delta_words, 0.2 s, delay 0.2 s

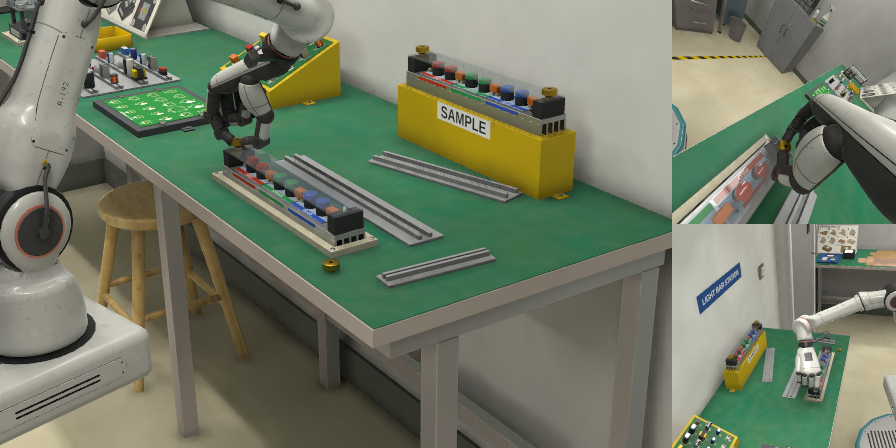R -188 631 1821, -3 100 2, -79 -4 62, 5, tips 24 47 154, 25 85 156, 9 62 95, -14 58 85, -30 58 76. Base. Camera 688, -1 39 92, 100 3 0

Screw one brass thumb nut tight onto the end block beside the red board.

R right 2 near 1 cw 33 tipright 1 close 5t502514494i502486493m500500496r499501496l500501497 B500500500
